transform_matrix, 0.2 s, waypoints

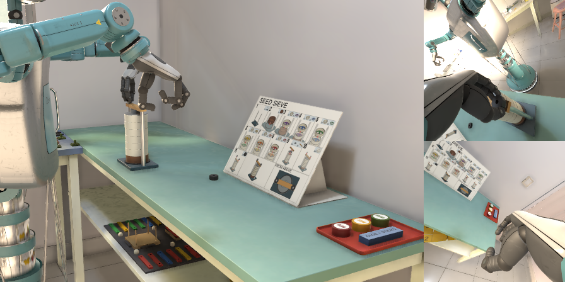R 410 -401 1099, 0 0 -100, 100 1 0, 21, tips 16 21 106, 17 72 107, 6 44 74. L 406 494 1023, 0 0 -100, 45 89 0, 26, tips 14 -26 124, 24 -67 126, 6 -67 125. Base. Camera 251 -1492 1273, 24 95 -21, 97 -24 0
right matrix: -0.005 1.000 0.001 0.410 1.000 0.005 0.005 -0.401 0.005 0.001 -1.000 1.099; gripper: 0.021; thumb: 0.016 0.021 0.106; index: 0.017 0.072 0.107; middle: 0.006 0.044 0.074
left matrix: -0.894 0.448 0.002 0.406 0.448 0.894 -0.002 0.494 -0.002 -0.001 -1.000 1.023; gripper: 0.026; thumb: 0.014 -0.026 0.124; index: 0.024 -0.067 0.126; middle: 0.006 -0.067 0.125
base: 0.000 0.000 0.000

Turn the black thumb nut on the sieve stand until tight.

right matrix: -0.005 1.000 0.001 0.410 1.000 0.005 0.004 -0.400 0.004 0.001 -1.000 1.099; gripper: 0.022; thumb: 0.016 0.021 0.107; index: 0.016 0.072 0.107
left matrix: -0.897 0.442 0.003 0.406 0.442 0.897 0.000 0.495 -0.003 0.002 -1.000 1.022; gripper: 0.029; thumb: 0.015 -0.024 0.124; index: 0.024 -0.069 0.126; middle: 0.006 -0.069 0.125
